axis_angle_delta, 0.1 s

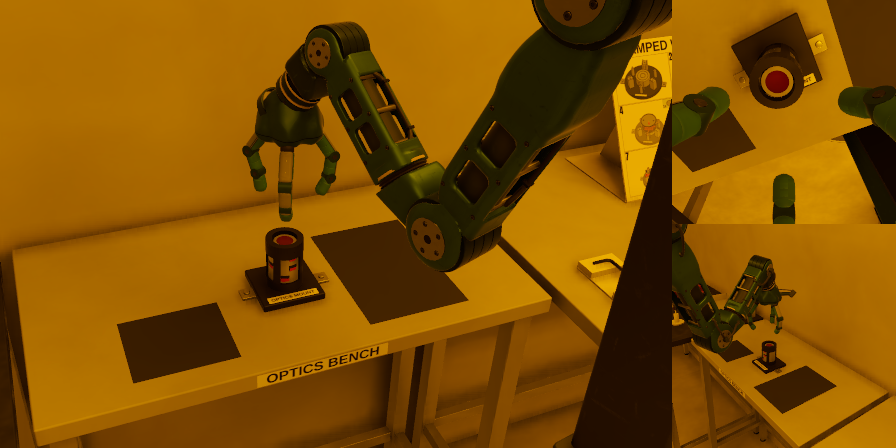R 482 89 1028, 0 0 -100, -90 -44 0, 85, tips 0 -51 152, 44 25 152, -44 26 152. Camera -366 560 1601, 70 -46 -54, -53 -85 4

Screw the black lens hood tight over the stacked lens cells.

done
